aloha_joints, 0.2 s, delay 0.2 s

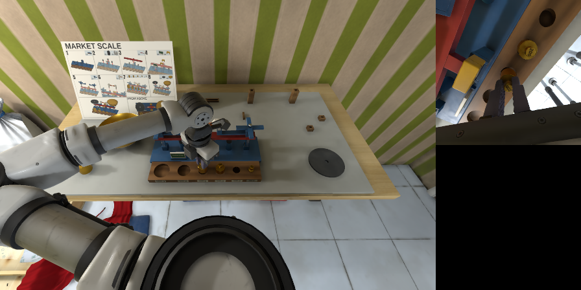R joints -77 98 89 137 84 85 -15, 567 51 79, 0 0 -100, -70 -71 0, 14. Torso joints 652. Base. Head 0 52. Camera 245 0 586, 61 0 -79, 0 -100 0
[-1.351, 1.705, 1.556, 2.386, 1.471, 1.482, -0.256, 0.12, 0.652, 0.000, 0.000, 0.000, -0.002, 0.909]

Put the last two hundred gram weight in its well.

[-1.349, 1.682, 1.578, 2.388, 1.502, 1.483, -0.260, 0.00, 0.651, 0.000, 0.000, 0.000, -0.003, 0.909]
